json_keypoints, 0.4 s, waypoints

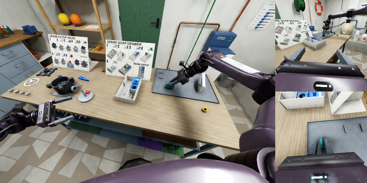R 590 -368 71, 25 56 -79, 91 -41 0, 24. L 456 277 137, 27 -96 -7, -96 -26 -11, 110. Base. Camera 133 -16 545, 66 -13 -74, -20 -98 0
{"right": {"points": [559.5, -434.8, 165.6, 569.9, -358.7, 70.9, 609.9, -376.6, 71.0]}, "left": {"points": [423.8, 392.0, 146.0, 393.5, 259.9, 130.5, 518.3, 293.6, 144.3]}, "base": [0.0, 0.0, 0.000]}

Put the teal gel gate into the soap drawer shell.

{"right": {"points": [559.6, -434.8, 165.9, 580.9, -363.5, 71.2, 599.2, -371.7, 71.2]}, "left": {"points": [423.7, 392.0, 146.0, 393.4, 259.9, 130.5, 518.2, 293.6, 144.4]}, "base": [0.1, 0.0, 0.000]}
